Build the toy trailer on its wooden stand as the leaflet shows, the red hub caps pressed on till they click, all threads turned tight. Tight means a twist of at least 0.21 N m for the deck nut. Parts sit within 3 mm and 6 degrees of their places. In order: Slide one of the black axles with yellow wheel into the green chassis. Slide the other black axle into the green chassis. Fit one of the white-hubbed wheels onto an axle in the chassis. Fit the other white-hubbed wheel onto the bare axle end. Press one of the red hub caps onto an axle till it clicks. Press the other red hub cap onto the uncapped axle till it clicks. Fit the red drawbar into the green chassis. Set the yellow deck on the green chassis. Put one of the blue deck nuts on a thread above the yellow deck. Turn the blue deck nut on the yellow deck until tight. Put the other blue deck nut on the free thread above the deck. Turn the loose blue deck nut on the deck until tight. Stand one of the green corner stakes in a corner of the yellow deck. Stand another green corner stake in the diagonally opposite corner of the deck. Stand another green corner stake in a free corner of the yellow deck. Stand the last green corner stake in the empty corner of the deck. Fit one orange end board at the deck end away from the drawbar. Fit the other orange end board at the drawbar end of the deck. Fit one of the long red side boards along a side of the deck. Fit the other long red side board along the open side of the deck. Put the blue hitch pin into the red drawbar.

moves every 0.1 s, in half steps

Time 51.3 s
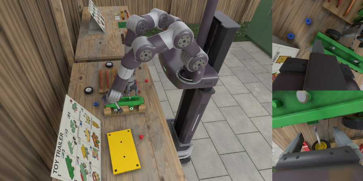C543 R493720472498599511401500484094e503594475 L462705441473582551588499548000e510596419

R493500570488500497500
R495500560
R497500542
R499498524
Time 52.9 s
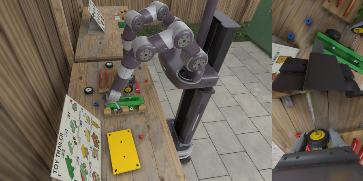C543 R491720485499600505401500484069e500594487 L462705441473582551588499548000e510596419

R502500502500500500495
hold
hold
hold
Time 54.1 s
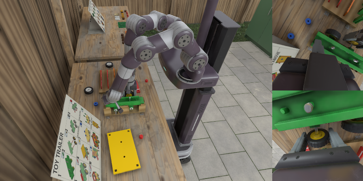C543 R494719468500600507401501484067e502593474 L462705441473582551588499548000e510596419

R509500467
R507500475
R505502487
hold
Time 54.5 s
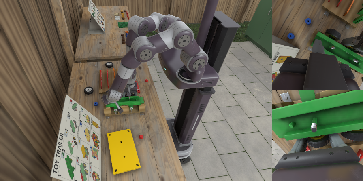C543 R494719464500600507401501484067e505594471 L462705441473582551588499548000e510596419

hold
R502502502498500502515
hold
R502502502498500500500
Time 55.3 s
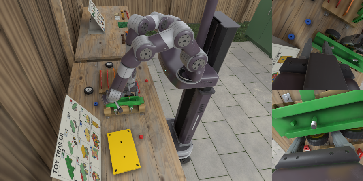C543 R494716463499600506401500484082e505592471 L461702441473582550589501546046e510595419

R504462501 L504464501497506505540
Re503488503 L502484502500502502540e490484498
R502492502500500500512e502500500 L502496502496504499519e482488500
R498472500500498500500e507476508 L498492502477524503500e484476517
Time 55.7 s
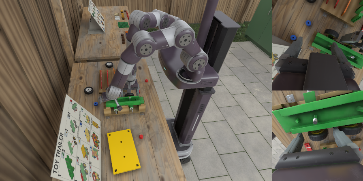C543 R494712464499600506401500484093e506587472 L462699441473583550590503544094e510590419

R499446506500492500500e510452519 L497484503458546507500e488464536
R492428535498476498500e502434539 L497482505446558503500
R485426570498460498500 L497488505442558494500
R477434597498452498500 L492492509444560486500
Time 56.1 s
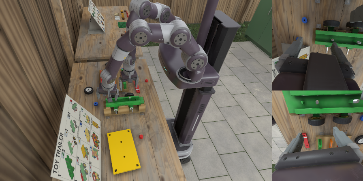C543 R492698472499600504407501464094e507575480 L461696441490597523599511499094e506582429

R476446611500450498500 L488494508448562485500
R479452618500450498500 L482492508460568497500
R483456619500452498500 L477492513474572515500
R486458622500454498500 L474492517486564538500
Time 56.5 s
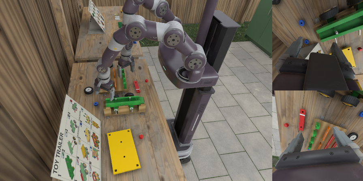C543 R488688496500600502425501434094e503564499 L456695444491600501586508450094e503582439

R487462620502454498500 L474492517493554552500
R490468604502460498500 L478494518495542552500
R491474588502468498500 L481494510494530546500
R491476580500470498500 L482494506493526543500
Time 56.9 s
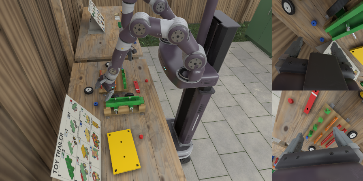C543 R486683515500600502443501418094e502558516 L452694447462592504564530429094e506579441

R494476593500466498500 L480492508489530551500
R497474612500460498500 L479490514485534558500
R498474624500456500500 L476488517478536563500
R501474629500454500500 L475488519472538564500
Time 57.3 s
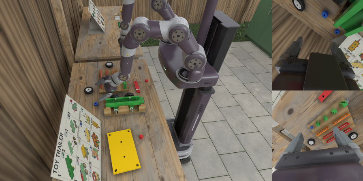C543 R485677539500600500471500404094e505554533 L446692450427568509525539412094e507585442

R505478630502452498500 L477494524465546541500
R507484628502452498500 L478502528456556513500
R509496619502454500500 L479508532459564489500
R511508609500458500500 L485512534467568474500
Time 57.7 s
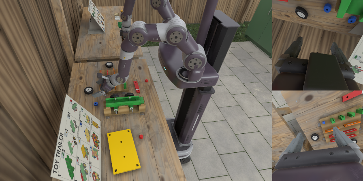C543 R486675562500600499501499400094e511553550 L441693456426564520488517402094e505589441

R510518576502470498500 L490516528471568473500
R507522542502486498500 L491520523476568480500
R505516515 L493524515480554490500
R503506505502498500500 L495526505486536499500
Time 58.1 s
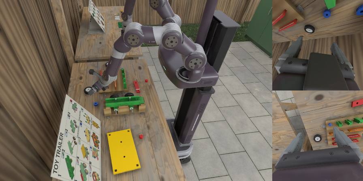C543 R487679573501600499514499401094e510558558 L438698462451579536444503417094e500590438

L499516504493518503500
L502504500
hold
L502498498500500500500
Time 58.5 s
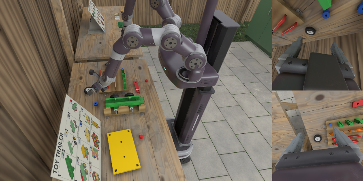C543 R487679573501600499515499401094e510558558 L438700462452579537440501420094e499592438

hold
hold
hold
R503496497
R503496495 L503496497
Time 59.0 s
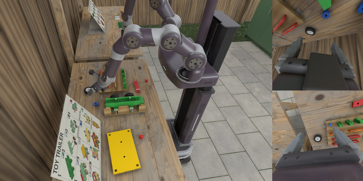C543 R487679573501600499515499401094e510558558 L438700462452579537440501420094e499592438

hold
hold
hold
B501498500
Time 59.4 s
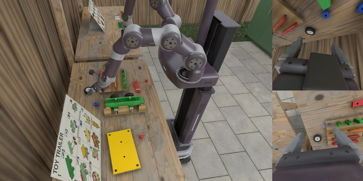C543 R487679572501600500515499401094e510557557 L438699462452579537440501420094e499592438

B504488501
B510473501
B515459502
R496506511 B518451502
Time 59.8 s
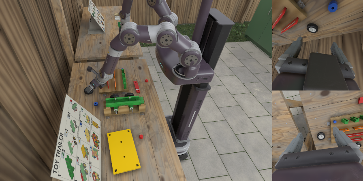C543 R483678580501600500516500401094e505558566 L434699469452579538440501420094e494592447

B518449502
B516454502
B512466501
B507482501
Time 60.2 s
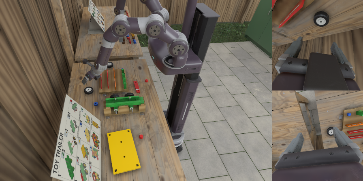C543 R471679600501600499516499401094e495557583 L423700489452580536440501420094e485592464

hold
hold
hold
hold
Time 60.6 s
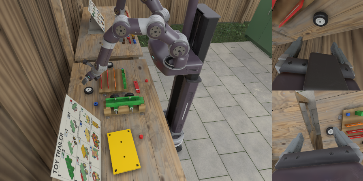C543 R472678598501600500516500401094e495557584 L424699487451579537441501420094e485592464

hold
hold
hold
hold
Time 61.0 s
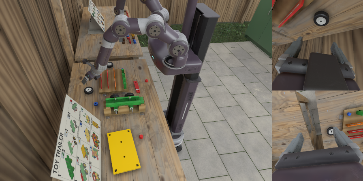C543 R471679599501600499516499401094e494557585 L423699488452579537441501420094e484592465

hold
hold
L508516494
L511536488
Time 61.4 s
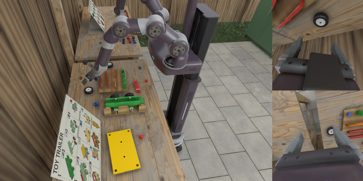C543 R471679599501600499516499401094e494557585 L424702487452579537441501420094e484593465

L507568489
L499588494
L494580501500500502500
L491554504
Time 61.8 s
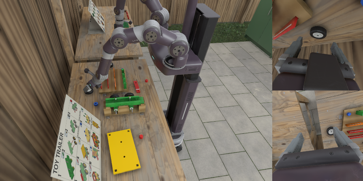C543 R471679599501600500516499401094e494557584 L423718487451579537440501420094e482607464

L493524505
hold
hold
hold
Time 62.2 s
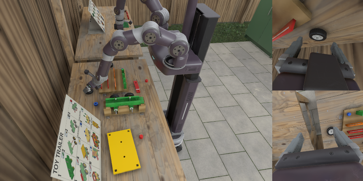C543 R471679599501600499516499401094e494557584 L422720487451579537440500420094e482611464

L492516506
L482532514
L478538518500498500500
L480532516
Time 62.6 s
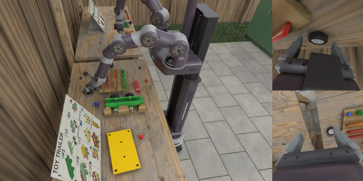C543 R471679599501600500516499401094e494557584 L419726490451579536441501419094e481618466

L485524511
L490518508
L495508503
hold
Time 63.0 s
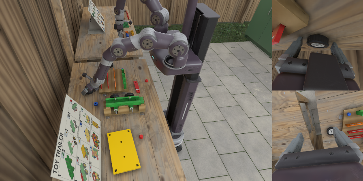C543 R471679599501600500516499401094e494557584 L417729492451579536441500419094e481624468

hold
L502498498500500500460
L502498498500500500460
L502498498502500500460
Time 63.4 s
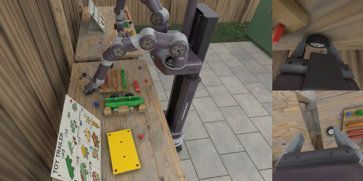C543 R471679599501600499516499401094e494557584 L416729492451579536441500419067e481623468

L502498498502500500490
L502500498500500500490
L502500498500500500490
hold
hold
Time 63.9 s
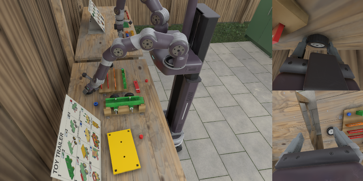C543 R471679599501600499516499401094e494557584 L416729492451579536441501419067e480624467

hold
hold
R500482473500514500488 L502474498
R498468446502528500500 L507444497
R498470409502538500500 L516412485502498498500
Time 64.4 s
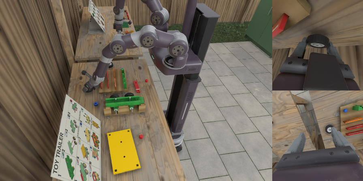C543 R470676594501600500507500400082e495555580 L416724492451579536441501419067e480618467

R498484381502542500500 L533398471508492494500
R499496367500544500500 L553396457520480484500
R504502364500542502500 L570408444533466473500
R508508364500542502500 L585424433543456463500
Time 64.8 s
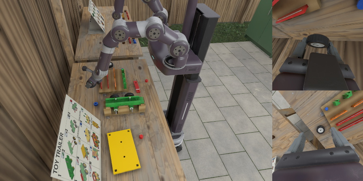C543 R470675569501600502476502403082e493552563 L426705484453579540454517413067e483596460

R510512363500540502500 L594436427547450455500
R514516364500540502500 L599450424548448451500
R516516364500540502500 L601458422549446447500
R520518365498540502500 L603466423547446445500
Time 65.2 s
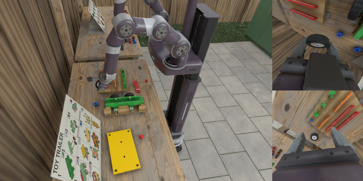C543 R472678542500600504449504414082e492553543 L445693468462578550500554416067e489582444

R524522366498538502500 L606472421546444441500
R527524369498538502500 L606478419545444438500
R529526369500538502500 L606482419544444434500
R531528370500540502500 L606486419542444432500
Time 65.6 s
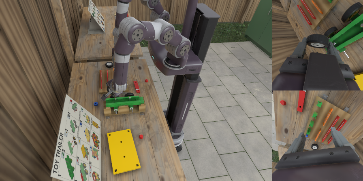C543 R477683511500600506425504434082e495559523 L469688450473573563561563453067e498578425

R535528371498540502500 L608492420540446429500
R539530373498540502500 L608498420539446425500
R542534376498538502500 L606504421536448422500
R544538379498540502500 L596516429532452423500
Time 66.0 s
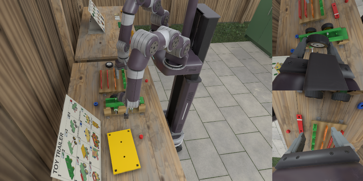C543 R484689488500600506411503455082e501567505 L488688435482566573594534493067e510582406

R545542383498540502500 L583526441526460430500
R546546396498538502500 L556530461516474454500
R542550413498532502500 L529528482507488477500
R529544445498522502500 L511516496
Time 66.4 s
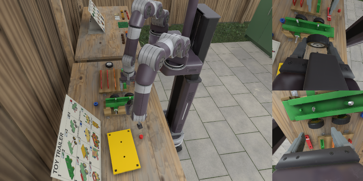C543 R492698467500600507402501480082e508579491 L500693426488561578599500515067e517591397

R516534475498510502500
R506518493 L502498502
hold
hold
R502498500
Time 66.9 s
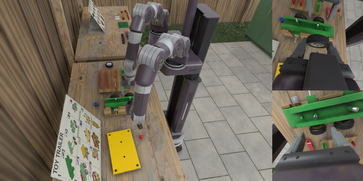C543 R494703463499600506401500484082e509584488 L500694426489561578599499515067e517592396

hold
hold
R501498504 L501498504
R501498506 L499498506
hold
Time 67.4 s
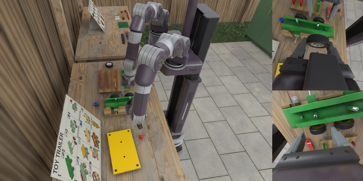C543 R494703463499600506401500484082e509584488 L500694426489561578599499515067e516592396

hold
hold
R501518504
R501538506
R503550507
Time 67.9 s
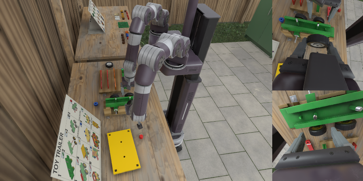C543 R494707464499600506401500484082e508587488 L500694426489561578599499515067e516592396

R503548505 L502498502
R503542505
R501536504 L503502503
R501526504 L504520501
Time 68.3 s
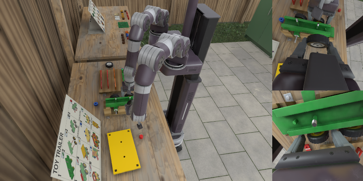C543 R494716464500600507401501484082e507595486 L500695426489561578599499515067e516592396

R501518504500500502460 L503544497
R502510502500500500460 L503562495
R502502500498500500460 L503572495500498500500
R500498502498500500490 L502566498
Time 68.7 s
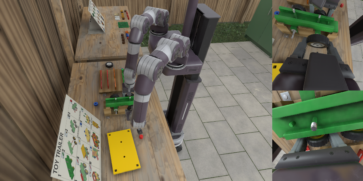C543 R494719464499600506401500484067e507598485 L500707425489560579599498515067e516604394

R500498502500500500490 L502556500
R502498502500500500490 L501542504
L501530506
L500518510
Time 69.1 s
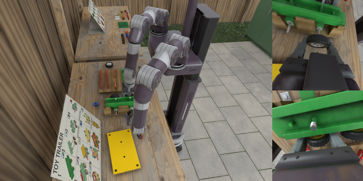C543 R494719465500600506401500484067e507598485 L500716425489561579599499515067e516614393

L501510515
L500504516
L498500516
L499498512
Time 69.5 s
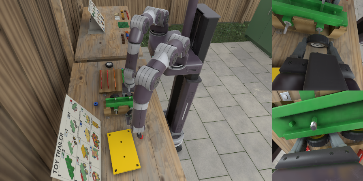C543 R494719465500600506401500484067e507598485 L500718428489561579599499515067e514615394

hold
hold
hold
L499498512
L499498524
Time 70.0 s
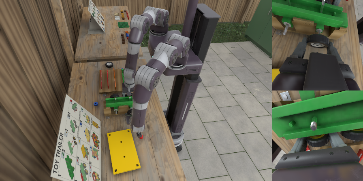C543 R494719465499600506401501484067e507598485 L500718429489561579599499515067e514615395

L497498530
L499498531
L498498526
L500498520
